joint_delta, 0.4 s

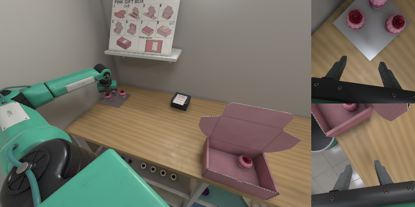R joints 83 57 -75 104 94 -92 -44, 578 -289 163, 2 15 -99, 100 2 2, 51. L joints 107 99 -107 97 -105 82 -124, 433 719 109, 14 21 -97, 83 -55 0, 72. Torso joints 629. Base. Head 39 38. Camera 120 56 572, 60 50 -62, 63 -77 0

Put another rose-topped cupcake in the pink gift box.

R500500500500500499500500 L485484450402511419459500 B500500500 E499500
